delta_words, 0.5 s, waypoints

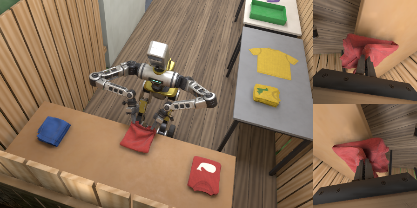R -53 1465 1007, 15 82 -55, 46 43 77, 4. L 81 1465 959, -47 82 -32, -14 -43 -89, 4. Base. Camera 2322, 6 78 63, 100 -7 0

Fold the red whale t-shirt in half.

R right 4 down 22 away 11 tipnear 2 cw 1 close 2 L right 4 down 23 away 9 tipnear 1 ccw 1 tipleft 1 close 1 B500500500
